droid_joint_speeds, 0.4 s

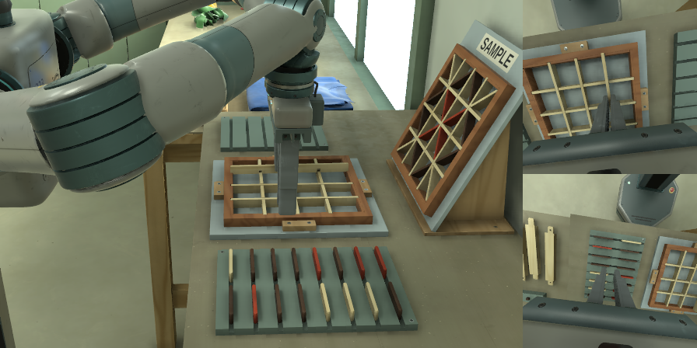R joints 118 53 -101 112 -70 94 -121, 530 -290 156, -1 0 -100, 0 100 0, 18. L joints 108 29 -107 111 -79 77 -101, 551 102 35, 1 0 -100, 0 100 0, 5. Torso joints 600. Camera 455 -1127 602, 4 90 -43, 100 -4 0

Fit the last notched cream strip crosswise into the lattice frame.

[-0.01, -0.01, 0.00, -0.02, 0.00, 0.00, -0.01, 0.86, -0.07, -0.01, -0.02, -0.04, -0.05, -0.03, -0.03, 1.00, 0.000]
